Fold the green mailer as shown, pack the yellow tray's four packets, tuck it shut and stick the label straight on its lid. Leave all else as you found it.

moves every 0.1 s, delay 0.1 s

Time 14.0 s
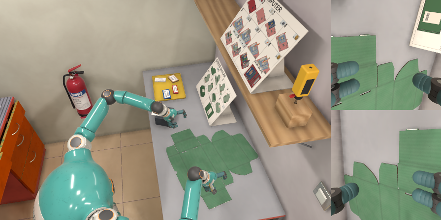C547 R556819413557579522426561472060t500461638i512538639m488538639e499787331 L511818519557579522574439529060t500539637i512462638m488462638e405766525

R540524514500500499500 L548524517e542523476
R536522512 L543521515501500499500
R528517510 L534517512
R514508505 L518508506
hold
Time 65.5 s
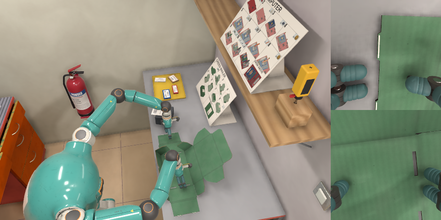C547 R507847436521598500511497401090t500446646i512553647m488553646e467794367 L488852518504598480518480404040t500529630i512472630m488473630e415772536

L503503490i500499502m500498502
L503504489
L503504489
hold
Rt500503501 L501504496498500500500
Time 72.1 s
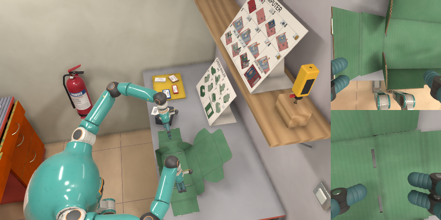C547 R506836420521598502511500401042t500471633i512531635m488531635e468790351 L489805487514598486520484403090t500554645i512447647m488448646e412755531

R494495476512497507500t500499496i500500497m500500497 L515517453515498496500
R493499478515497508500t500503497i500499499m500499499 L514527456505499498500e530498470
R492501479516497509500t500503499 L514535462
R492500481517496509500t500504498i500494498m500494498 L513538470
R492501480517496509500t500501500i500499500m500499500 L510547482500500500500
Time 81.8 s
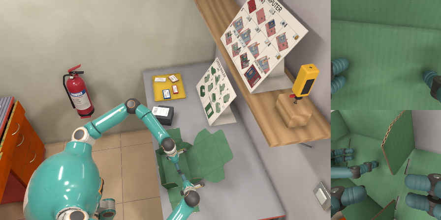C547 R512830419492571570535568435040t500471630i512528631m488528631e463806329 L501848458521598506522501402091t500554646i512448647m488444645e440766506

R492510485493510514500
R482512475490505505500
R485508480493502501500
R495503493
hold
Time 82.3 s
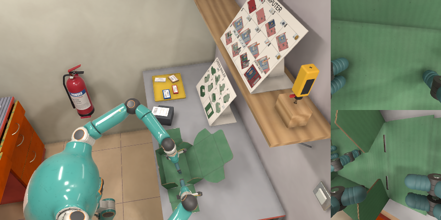C547 R506834411489577563514564425040t500471630i512528631m488528631e461805323 L501848458521598506522501402091t500554646i512448647m488443645e440766506

hold
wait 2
R502501501
R503501501
hold
hold
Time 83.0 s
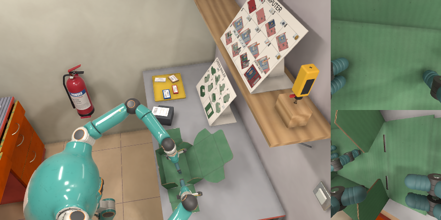C547 R507834411489577563514564425040t500471630i512528631m488528631e461805323 L501848458521598506522501402091t500554646i512448647m488444645e440766506

hold
R505504500498509510500
R508507499495519520500
R509509498494522523500
R509509499495522523500
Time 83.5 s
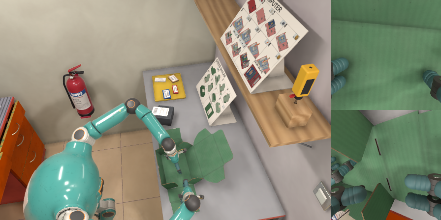C547 R509836410485577562488561422040t500471630i512528631m488528631e462805325 L501848458521598506522501402091t500554646i512448647m488444645e440766506

R509508499495522523500
R508509499494522523500 L499514502
R508509499494522523500
R509508498495522523500
R509509499495522523500
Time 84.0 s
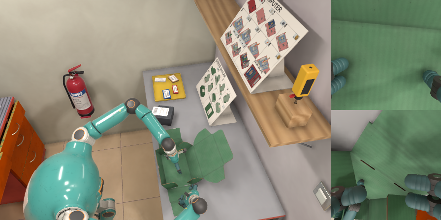C547 R512840409478574564434537435040t500471630i512528631m488528631e464804330 L501848458521598506522501402091t500554646i512448647m488444645e440766506

R509509499494522523500
R508508498494522523500
R508508498495520521500
R506506499497512513500
hold
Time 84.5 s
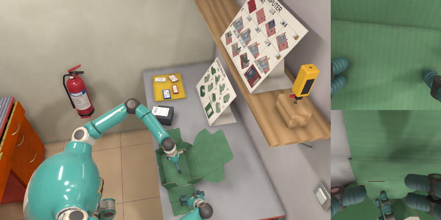C547 R516844408474570567406498466040t500471630i512528631m488528631e465805336 L501848458521598506522501402091t500554646i512448647m488444645e440766506

R501501501
hold
Ri500501500
Rt500491505i500510506m500509506
Rt500468510i500534512m500533512
Rt500445503i500559504m500558504
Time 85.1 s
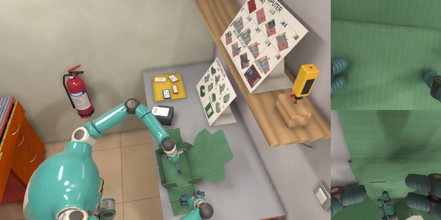C547 R516844409474569567406497467044t500469631i512530633m488530632e465805336 L501848458521598506522501402091t500554646i512448647m488444645e440766506

Rt500442492i500560492m500560492
Rt500459486i500538487m500538488
Ri500517490
Rt500492495i500507495m500507495
Rt500497498i500504497
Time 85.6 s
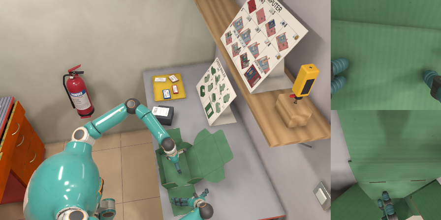C547 R516844409474569567406497467126t500401628i512598631m488598632e465805336 L501848458521598506522501402091t500554646i512448647m488444645e440766506

R501502502
R499507513
R496512525
R495510531
R494505532
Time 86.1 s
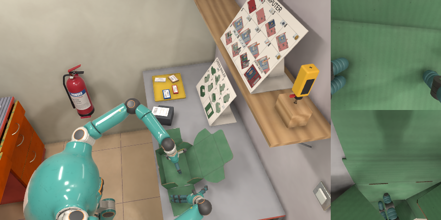C547 R515847416474569567406496467126t500398626i512602629m488602629e465806339 L501848458521598506522501402091t500554646i512448647m488444645e440766506

R493502527
R491501519501499499500
R488500506501497497500
R486500497501496496500
R484499494502496496500
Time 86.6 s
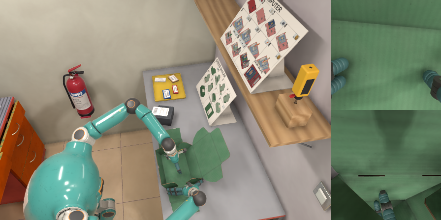C547 R509847425474570567407500464126t500397625i512602629m488602629e465808342 L501848458521598506522501402091t500554646i512448647m488444645e440766506

R485499495502496497500
R489498499501501498500
R493497505501507499500
R496496509500510499500t500501501
R498496510500511500500
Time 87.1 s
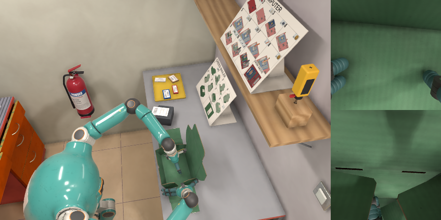C547 R503846425480569569405505468126t500397625i512602629m488602629e463810332 L501848458521598506522501402091t500554646i512448647m488444645e440766506

R499498507500508500500
hold
R501500503
hold
R501499503t500501500i500495503
R501496504499503501500i500487508
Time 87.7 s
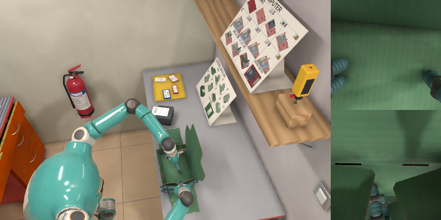C547 R502845426486570571403505476126t500398625i512602629m488603628e462809329 L501848458521598506522501402091t500554646i512448647m488443645e440766506

R502493506499505502500i500487508
R502490507499506503500t500499500i500488508e503489502
R501491507498507503500t500501501i500500501
R501495505498505502500t500505504i500501499m500496503
R502498503
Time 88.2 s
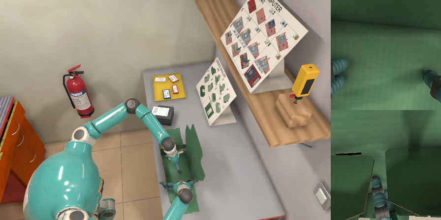C547 R502841428489570570401501483126t500398625i512588638m488603628e463806329 L501848458521598506522501402091t500553646i512448647m488443645e440766506

R503499502499501500500t500506505i500498500m500495504
hold
R502500501500501500500
R502500501i500499501
R502500501i500498501
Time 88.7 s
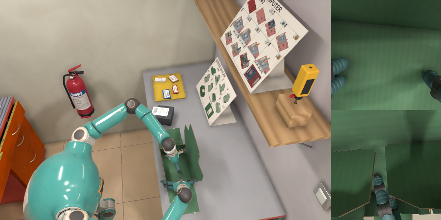C547 R503840428491570570401500487126t500403630i512588637m488599631e463805328 L501848458521598506522501402091t500554646i512448647m488443645e440766506

R502500502t500501501
Ri500497502
R502500501
Ri500497502
hold
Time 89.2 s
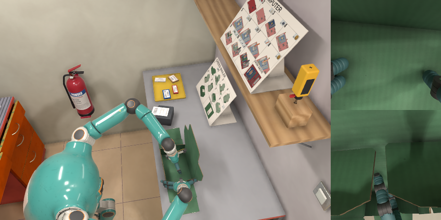C547 R503840428491570570401500487126t500403630i512587638m488599631e463805328 L501848458521598506522501402091t500554646i512448647m488443645e440766506

Ri500496502m500498501 L500513502t500496500i500503500m500506502
L500508501t500489500i500509500m500512502
L500501501t500480499i500516500m500519502
L500494501t500473498i500518499m500524501
Ri500496502 L500489499t500479497i500515498m500521499
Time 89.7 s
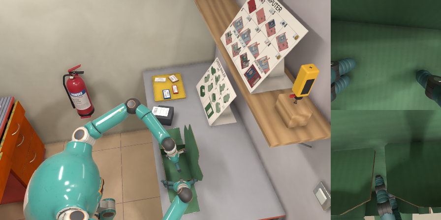C547 R503840428491570570401500487126t500403630i512586638m488598632e463805328 L501848458520598506522502402076t500545645i512456647m488448646e440765506

Rt500502501m500496502 L500490499t500487497i500511498m500514498
Rt500502502i500496502m500496503 Lt500491497i500509497m500510499
Rt500503502i500496502m500496503 Lt500514496i500494490m500496490
Rt500503502i500496502m500497502 Lt500511492i500497487m500498486
Rt500504503i500495503m500496503 Lt500505489i500499489m500499488
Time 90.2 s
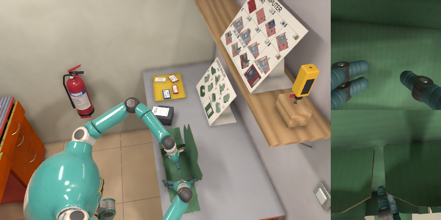C547 R503840429491571570401500487126t500404631i512584639m488594634e463804329 L501845458520598506522501402042t500530640i512471639m488471640e440764506

R500501500i500495503m500496503 Li500498494m500498494
Rt500504503i500495503m500495503 Lt500497495i500501498m500501498
Rt500505503i500494503m500495503 Lt500498501i500504498m500505498
Rt500505503i500493503m500494503 Lt500500506i500509497m500509497
Rt500508505i500490504m500493503 Lt500504503i500501500m500501500
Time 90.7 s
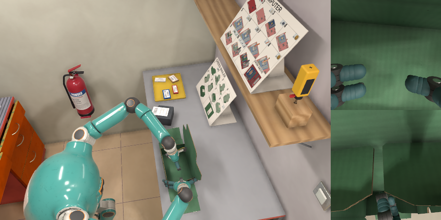C547 R503840428491571570401500487126t500406632i512582641m488591636e463804329 L501845458520598506522501402041t500529630i512472630m488471630e440764506

Ri500490505m500493504 Lt500500497
Rt500508505m500494503
Rt500508505i500490505 Li500498501
Rt500509506i500488505m500494503
Rt500509506i500487505m500494503
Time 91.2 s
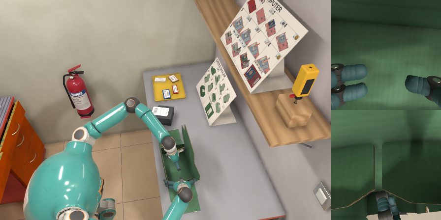C547 R503839428491571570401500487126t500409634i512579643m488585639e463804329 L501845458520598506522501402039t500529630i512473630m488473630e440764506

Rt500510506i500486505m500493503
Rt500511506i500484506m500493503 L499497501
Rt500512506i500483506m500493503 L495478502
Rt500513507i500483506m500493503 L495476501
Rt500513507i500481506 L498490500
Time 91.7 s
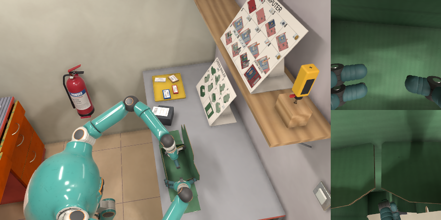C547 R503839428491571570401500487126t500410635i512578643m488581640e463804328 L499838459521598506522501402040t500529630i512472631m488473630e438762507

Rt500517509i500478507m500490505
R501500500m500490505
hold
hold
hold
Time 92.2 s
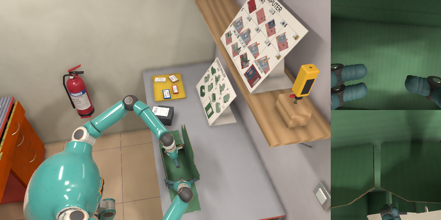C547 R504839428490571570401500487126t500409635i512576644m488580641e463804329 L499838459520598506522501402040t500529630i512472631m488473630e437761508

hold
Rt500515508i500479507 L497489500
Rt500514508i500480507m500493504 L494477503500499500500
Rt500513507m500493503 L488467516
Rt500514508i500481506m500494503 L482465530498500501500
Rt500513507i500483505m500495502 L481481544492502503500
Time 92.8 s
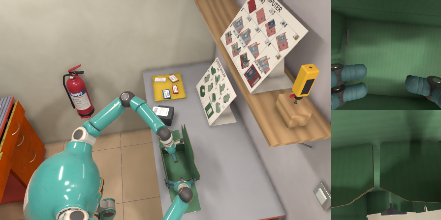C547 R503839428490571570401500486126t500408635i512576645m488579642e463804329 L495827464520598506523501403040t500529630i512472631m488473630e433757511

Rm500496502 L483500553485503506500e461511544
Rt500512507i500485505m500497502 L484509558481503507500
Rt500513507 L484510557481503507500
Ri500485505 L485513555485503505500
Ri500486505m500496502 L487517554489503503500
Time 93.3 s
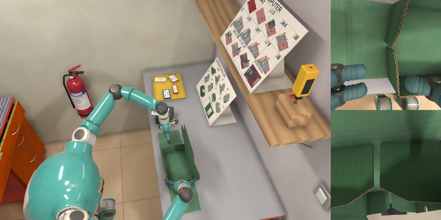C547 R504839428490571570401500487126t500408635i512576645m488581641e463804329 L486827493509597476519475405040t500529630i512472631m488473630e413763533

Rt500512507 L488522553493502502500
L490524548496500500500
Rt500514508i500483506m500494503 L495516529
Rt500517509i500479507m500491504 L499506509500500500500
Rt500518509m500490504
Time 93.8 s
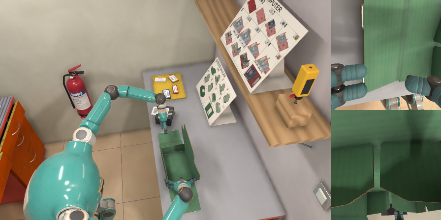C547 R504839428490571570401500487126t500409635i512576645m488581641e463804329 L482837515507594466518465408040t500529630i512472631m488473630e404770541

Ri500478506 L500500500
L500503501499500500500e500497499
L501521502495500499500
Rt500514508i500481506m500494503 L503537502491500498500
Rt500513507i500483506m500496502 L509529496491500498500
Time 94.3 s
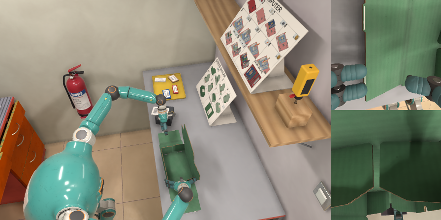C547 R503839428490571570401500487126t500409635i512576645m488579642e463804329 L482843515507592461517461410040t500529630i512472631m488473630e405771541

Rm500497502 L516508486494500498500
R500501500t500512507i500485505m500498501 L513492482494500498500
Rt500514508i500484505m500496502 L506481483492500498500
Rt500516509i500480506m500492504 L502467483492500498500
Rt500517509m500491504 L503458480492500498500
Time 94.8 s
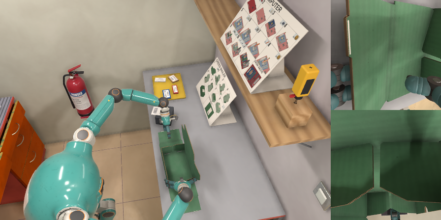C547 R504839428490571570401500487126t500408635i512576645m488581641e463804329 L487842507510585448516447417040t500529630i512472631m488472631e409775540

L505458474494500499500
Rt500516508m500492503 L507462468e505485494
Rt500515508 L509470461498500500500
Rt500518509m500490504 L510478456496500499500
Rt500520511i500479507m500489505 L510487453496500499500i500502499
